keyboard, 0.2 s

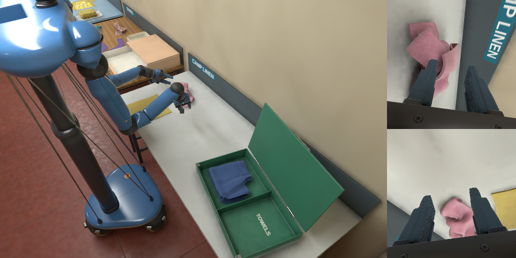R -92 964 1164, 11 91 40, -96 21 -21, 50. L -212 1008 1541, 88 46 10, 45 -89 9, 40. Base. Camera 1111, -3 70 71, 100 4 0

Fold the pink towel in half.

L> d7 f7 w1
